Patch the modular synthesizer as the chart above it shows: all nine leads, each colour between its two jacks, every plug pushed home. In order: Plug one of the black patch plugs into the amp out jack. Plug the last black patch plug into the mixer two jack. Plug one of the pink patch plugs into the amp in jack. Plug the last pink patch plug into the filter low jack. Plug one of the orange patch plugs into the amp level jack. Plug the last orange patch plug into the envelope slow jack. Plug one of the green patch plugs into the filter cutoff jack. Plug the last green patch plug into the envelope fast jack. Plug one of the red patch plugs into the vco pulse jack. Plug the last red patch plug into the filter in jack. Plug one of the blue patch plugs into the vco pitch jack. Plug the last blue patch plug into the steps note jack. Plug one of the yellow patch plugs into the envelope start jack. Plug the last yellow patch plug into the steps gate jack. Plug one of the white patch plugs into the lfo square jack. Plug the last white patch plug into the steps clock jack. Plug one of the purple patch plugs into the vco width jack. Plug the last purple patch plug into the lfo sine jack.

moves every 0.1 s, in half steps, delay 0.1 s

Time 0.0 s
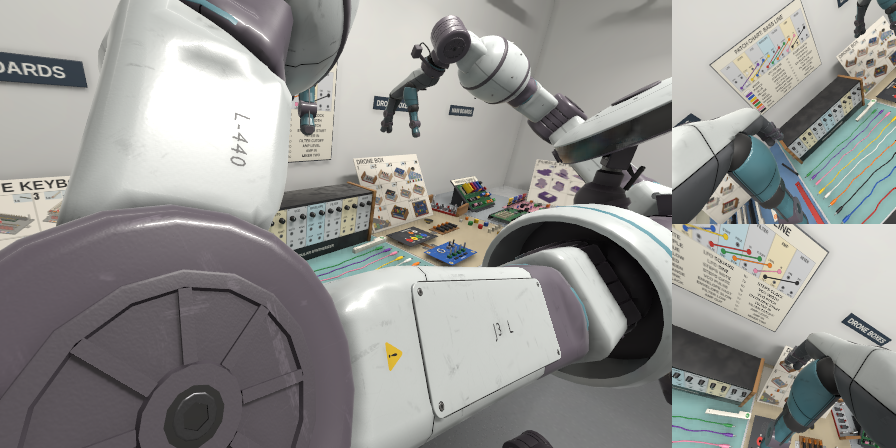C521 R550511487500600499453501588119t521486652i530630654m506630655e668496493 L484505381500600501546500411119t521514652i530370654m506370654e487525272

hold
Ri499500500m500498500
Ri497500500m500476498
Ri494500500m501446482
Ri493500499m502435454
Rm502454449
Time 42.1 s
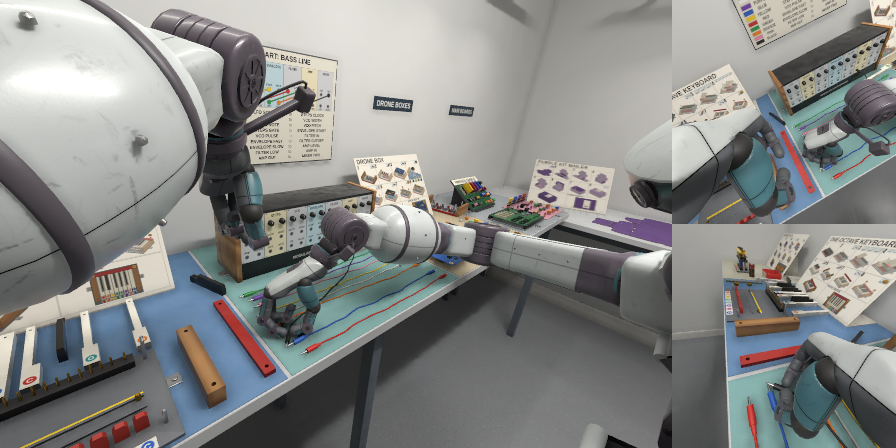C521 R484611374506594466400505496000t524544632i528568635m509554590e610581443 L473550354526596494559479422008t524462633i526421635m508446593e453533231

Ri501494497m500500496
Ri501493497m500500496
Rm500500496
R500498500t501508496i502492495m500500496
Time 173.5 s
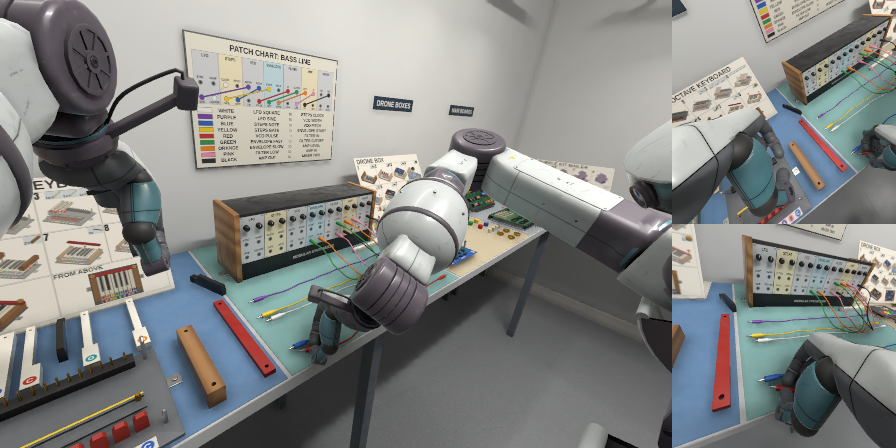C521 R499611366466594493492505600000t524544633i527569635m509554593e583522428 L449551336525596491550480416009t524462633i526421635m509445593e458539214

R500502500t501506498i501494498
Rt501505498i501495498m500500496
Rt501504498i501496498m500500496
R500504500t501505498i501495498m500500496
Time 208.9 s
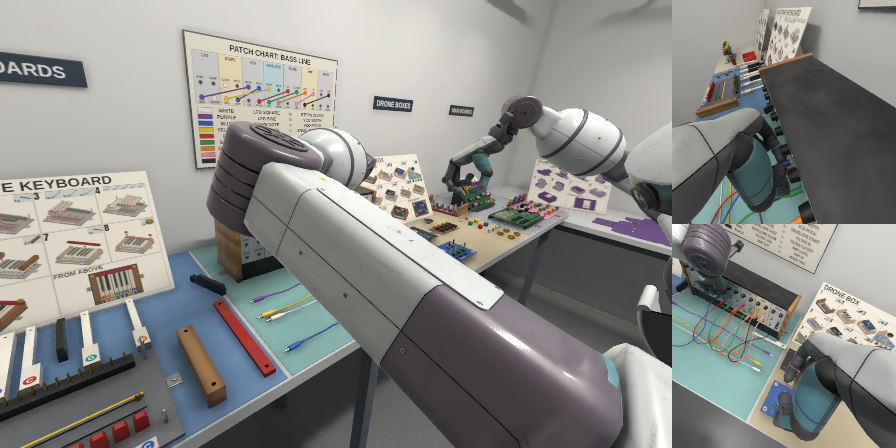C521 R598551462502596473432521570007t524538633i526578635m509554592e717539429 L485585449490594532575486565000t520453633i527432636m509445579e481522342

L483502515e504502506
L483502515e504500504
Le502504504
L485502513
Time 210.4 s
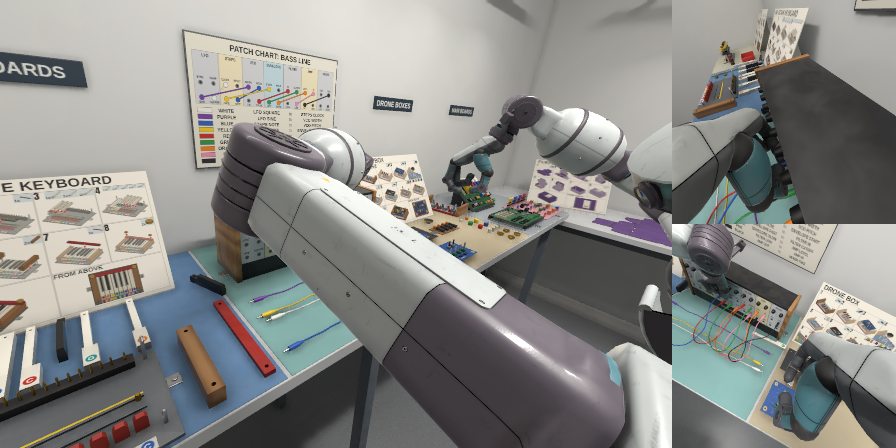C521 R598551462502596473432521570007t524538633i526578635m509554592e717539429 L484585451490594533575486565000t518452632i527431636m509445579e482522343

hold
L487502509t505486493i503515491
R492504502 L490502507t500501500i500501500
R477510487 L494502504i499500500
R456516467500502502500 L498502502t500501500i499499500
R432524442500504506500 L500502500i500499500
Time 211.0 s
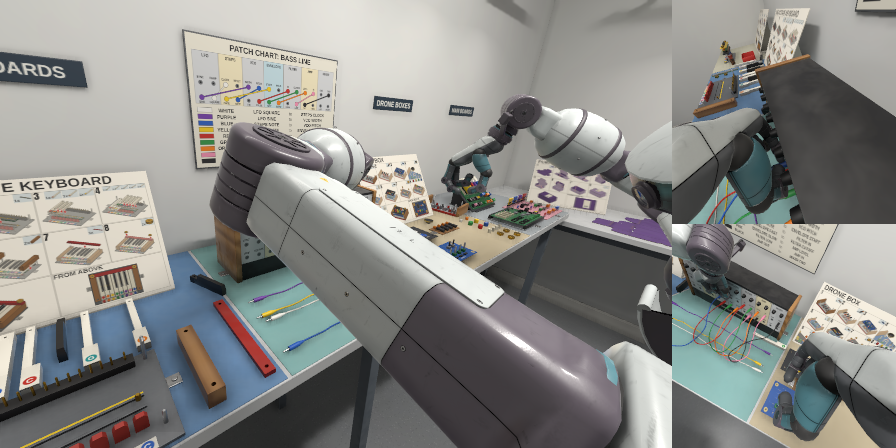C521 R598551462502596473432521570007t524538633i526578635m509554592e716539430 L484585451489594533575486565000t518454632i527431637m509445579e482522343

R413530425500506508500e469486518 L500498498t500501500i500498500
R403536416500506508500 L502480492t500505500i499494500m500500501
R400534412500504508500 L507460482t504510501i499489499m500501506
R400534410500504508500 L528448458498500500500t505507501i499492499m500500507e492460474
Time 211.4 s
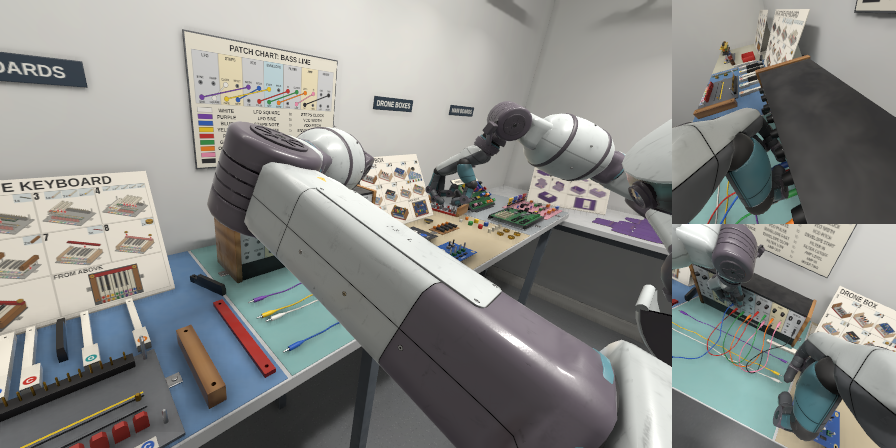C521 R580557448497596473434518573007t524538633i526578635m509554592e709537434 L484584450489594533575486564000t518456632i527428636m509445579e481521342

R402534410500506508500 L550446433496502502500t504502500i499497499m500500507e490446463
R402534412498506508500 L561450408496508504500t502499500i500501500m499500507e488422443
R402534412498506508500e410480534 L555458390496516502500m499501506e475428423
R400534410501504510500e400478532 L521464383496530498500t501500500e451448393
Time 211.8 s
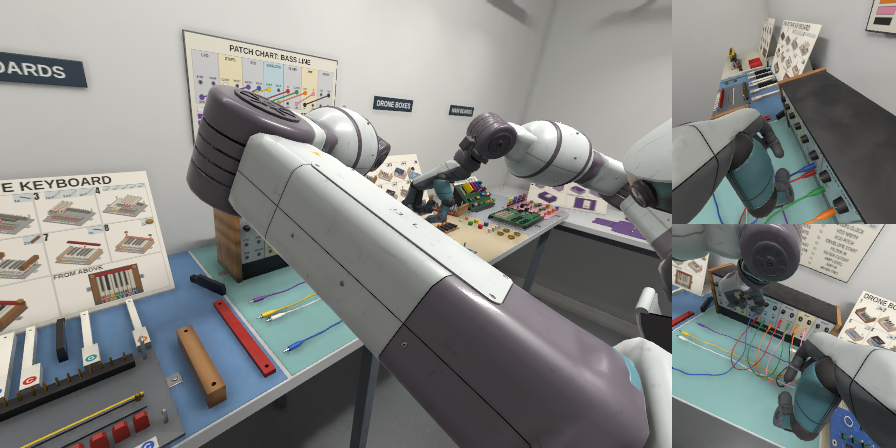C521 R559565429491596473436515575007t524538633i526578635m509554592e694533441 L493573438488594532577488563009t523462633i526421635m509445589e479510334

R398534410501504510500e392480529 L487468383494544494500m500500502e432472366
R398536410500506508500e379484527 L461474388494552492500e419506349
R398534412500506508500e371486522 L452476395496556492500e422526344
R400534412500504508500e365488514 L446478401496556494500e432532340
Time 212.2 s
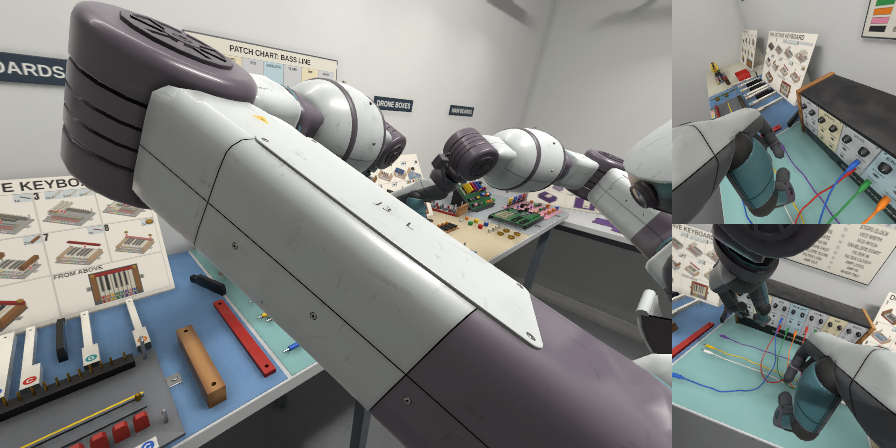C521 R538572411485595474438511577007t524538633i526578635m509554592e671529447 L493566414498595532591488539008t524462633i526421636m508446593e467504308

R403536414500504508500e360492507 L448476403496556494500e448530339
R405538414500506508500e358498501 L450476403496556494500
R407542418500504508500e359504493 L450478403496556494500e464560344
R415550423502504506500e369512488 L448478405496554496500e469582356
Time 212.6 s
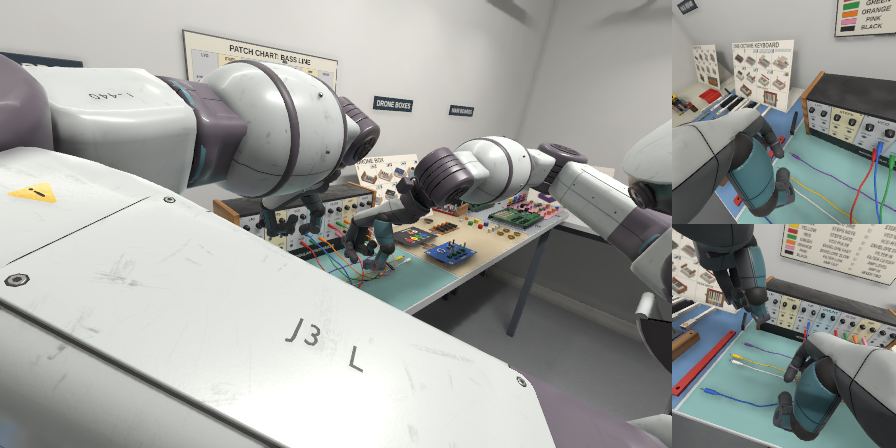C521 R518580393479595475440508580007t524538633i526578635m509554592e642527449 L483562394514596526599486501008t524462633i526421636m508446593e455510275

R424560433502502506500e383524485 L446480405494554496500e482578365
R436568444500502504500e401534484 L448478405494556496500e498558368
R449570455e417538485 L450476405494556498500e508546375
R464566464e437538488 L452476405494556498500e515540387
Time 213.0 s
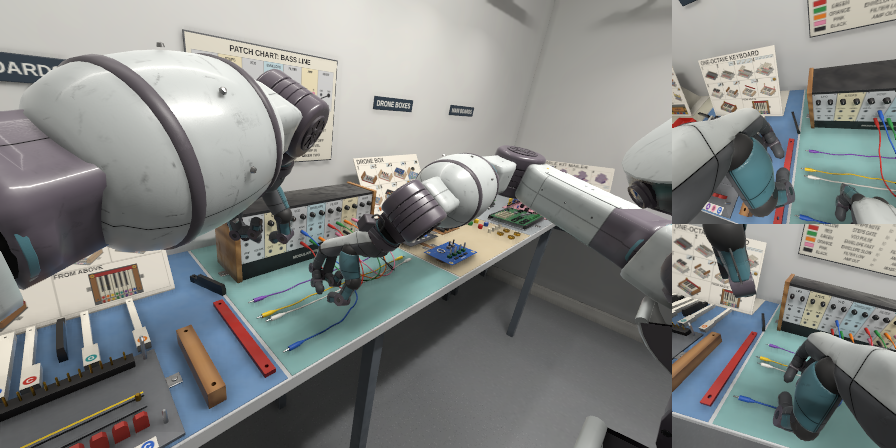C521 R501592378476594476441505581007t524538633i526578635m509554592e617531446 L473558373524596515591483463008t524462633i526421636m508446593e451525247

R472554474e455532491 L452478407494556498500e518538403
R485532487e476518493 L450478409494554500500e521532413
L455480415494550500500
L464482430496542500500
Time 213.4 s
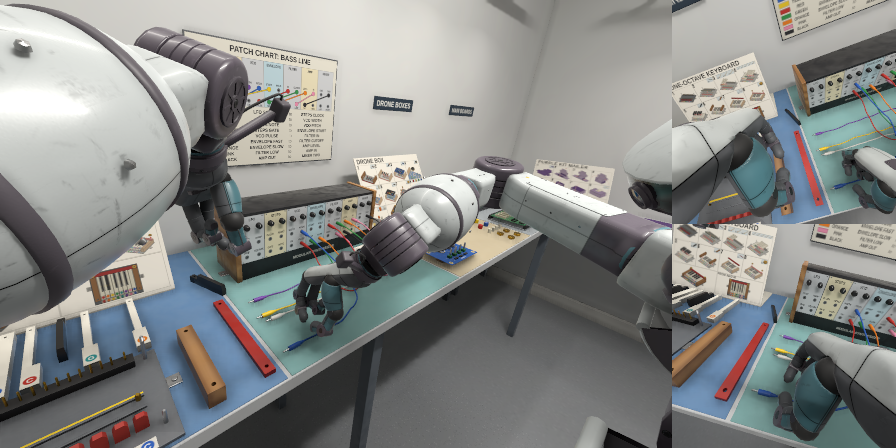C521 R495603372476594476442505581007t524538633i526578635m509554592e607537444 L463553353527596500570481431008t524462633i526421636m508446593e455532225

L475488451496530500500
L486494475498516500500
hold
hold
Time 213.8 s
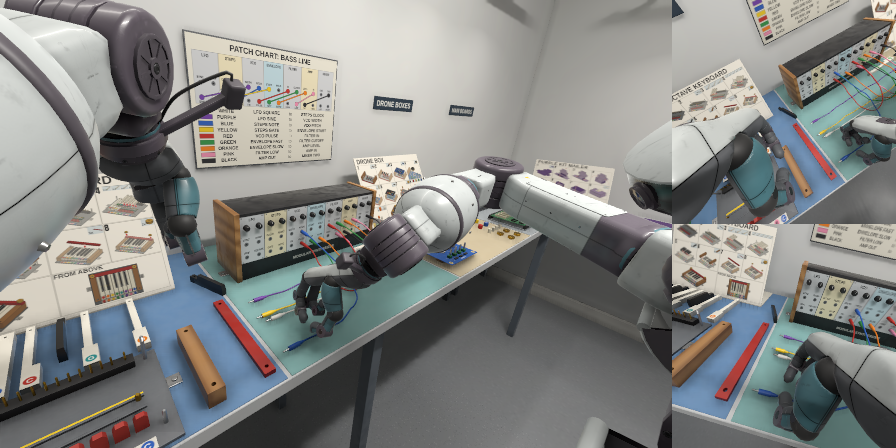C521 R495603372476594477442505581007t524538633i526578635m509554592e607537444 L458550342526596493554480418008t524462633i526421636m508446593e457536217

L500500502498500500500
L500500500
hold
R498502498
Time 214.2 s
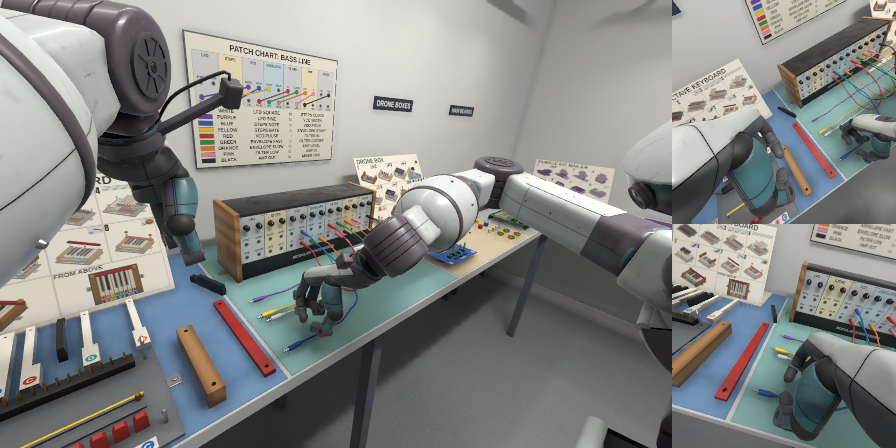C521 R495603372476594476442505581007t524538633i526578635m509554592e607537444 L457550342526596492553479418008t524462633i526421636m508446593e457536218

R485510485
R472520474500500502500
R472528474
R481532483e473518492
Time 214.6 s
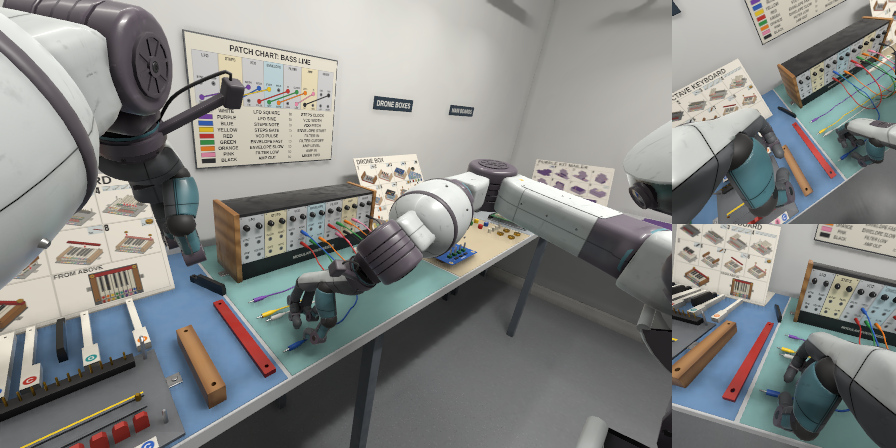C521 R491605369475594476442505581007t524538633i526578635m509554592e603539443 L457550342526596492553479418008t524462633i526421636m508446593e457536218

R492530493e486512495
R498526498
R500514500
hold
